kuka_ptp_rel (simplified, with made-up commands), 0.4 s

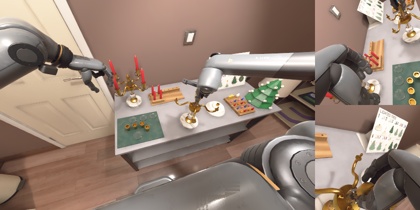R joints 95 105 -102 128 -121 75 -81, 455 -357 261, 2 -1 -100, 64 -77 2, 26, tips 17 25 123, 25 68 125, 6 68 125, -13 40 67. L joints 62 75 -38 125 99 -67 4, 509 102 410, 2 -1 -100, -48 88 -1, 39, tips 17 -19 124, 26 -75 125, 6 -75 125, -13 -40 67. Torso joints 719. Base. Head -16 50. Camera 124 -21 689, 62 -18 -77, -27 -96 0

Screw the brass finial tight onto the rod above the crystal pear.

R: PTP_REL {A1 -0.04, A2 -1.06, A3 0.16, A4 -0.58, A5 0.40, A6 1.54, A7 2.12}
R: GRIP(17.7)
R: SET_thumb({thumb_x -0.9, thumb_y 5.0, thumb_z -0.7})
R: SET_index({index_x 0.3, index_y -4.5, index_z 0.0})
R: SET_middle({middle_x 0.0, middle_y -5.9, middle_z 0.0})
L: GRIP(39.5)
